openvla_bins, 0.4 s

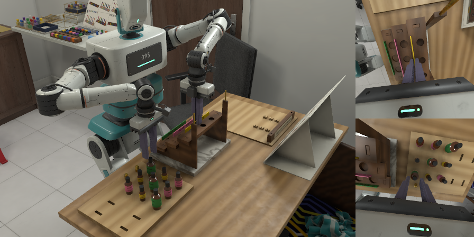R -104 125 1378, 3 86 51, -60 42 -68, 34. L 79 7 1490, 4 86 50, 80 28 -54, 6. Base. Camera 922, -3 -86 -51

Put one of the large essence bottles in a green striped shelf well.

128 128 128 128 128 128 69 128 128 128 128 128 128 33 128 128 128
